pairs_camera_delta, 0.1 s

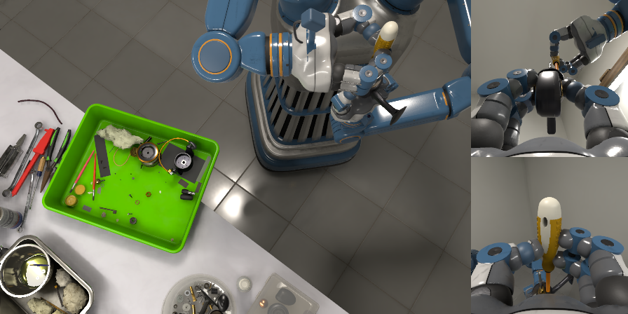R 192 -145 499, 99 -2 -15, -1 98 -19, 11, tips 0 -18 107, 15 18 109, -16 15 108. L 228 -126 649, -14 -24 -96, -87 49 1, 23, tips 0 23 115, 16 -22 116, -15 -23 117. Camera 901, 0 -31 -95

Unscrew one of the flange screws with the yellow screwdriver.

R: position x=+0 y=+0 z=+0 rotation rx=+0.0 ry=-0.1 rz=+0.0 grip=-11 thumb thumb_x=+0 thumb_y=+10 thumb_z=-8 index index_x=+0 index_y=-10 index_z=-6 middle middle_x=-1 middle_y=-7 middle_z=-5 | L: position x=+0 y=+0 z=+0 grip=-15 thumb thumb_x=+0 thumb_y=-16 thumb_z=-9 index index_x=-12 index_y=+13 index_z=-8 middle middle_x=+9 middle_y=+14 middle_z=-7
